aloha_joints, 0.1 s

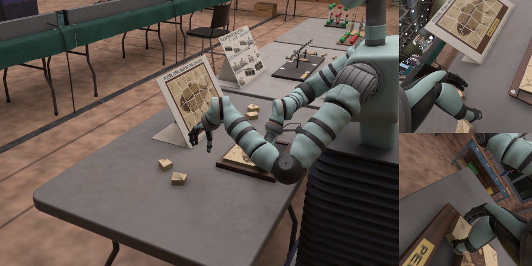R joints 58 2 -70 93 56 -75 29, 318 204 39, 9 0 -100, 11 99 1, 46, tips 13 10 104, 18 69 105, 3 70 106. L joints 25 46 -5 108 74 -90 32, 521 304 103, 0 0 -100, -94 34 -1, 56, tips 13 -5 105, 18 -73 105, 3 -74 106. Torso joints 212. Base. Camera -55 1443 771, 41 -80 -44, -88 -47 2
[0.438, 0.799, -0.093, 1.882, 1.293, -1.566, 0.550, 0.70, 0.013, -0.005, 0.105, 0.018, -0.073, 0.105, 0.003, -0.074, 0.106, 1.011, 0.040, -1.218, 1.627, 0.986, -1.304, 0.508, 0.58, 0.013, 0.010, 0.104, 0.018, 0.069, 0.105, 0.003, 0.070, 0.106, 0.212, 0.000, 0.000, 0.000]

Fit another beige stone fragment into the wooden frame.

[0.438, 0.799, -0.093, 1.881, 1.293, -1.566, 0.550, 0.69, 0.013, -0.004, 0.105, 0.018, -0.073, 0.105, 0.003, -0.074, 0.106, 1.006, 0.036, -1.222, 1.611, 0.977, -1.288, 0.496, 0.40, 0.013, 0.023, 0.103, 0.017, 0.062, 0.105, 0.003, 0.063, 0.105, 0.212, 0.000, 0.000, 0.000]
